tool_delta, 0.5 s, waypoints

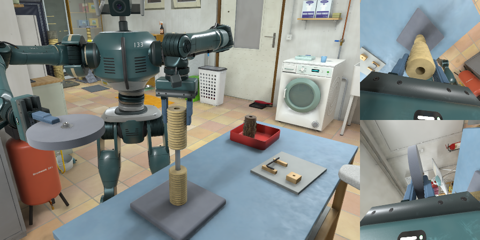R -292 230 562, 85 0 -52, 0 100 0, 18. L -11 277 720, 0 100 0, -97 0 24, 57. Base. Camera 587, 0 36 93, 100 1 0

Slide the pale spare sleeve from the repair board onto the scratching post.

R500499500500500500482 L500500575500500500490 B500500500
